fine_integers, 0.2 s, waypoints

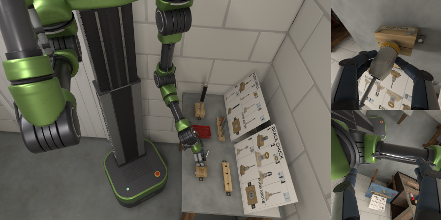R 211 -266 1705, 0 0 -100, 100 0 0, 126, tips 0 -75 146, 12 74 147, -12 74 147. L 438 262 892, 61 12 -79, -62 69 -37, 39, tips 0 28 144, 12 -26 146, -12 -31 147. Camera 796 -236 2034, -53 34 -78, 49 87 4
21104,-26570,170461,-22209,-22209,-2,12610,0,-7484,14559,1151,7362,14675,-1151,7362,14674,43800,26201,89212,-10248,22639,-1928,3893,0,2757,14414,1152,-2631,14592,-1152,-3061,14664

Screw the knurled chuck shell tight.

21276,-26550,170453,-22314,-22091,6,12610,0,-7483,14560,1152,7360,14675,-1151,7360,14675,43824,26315,89156,-6267,24187,-3298,2429,0,293,13539,1151,-709,13991,-1151,-599,13884
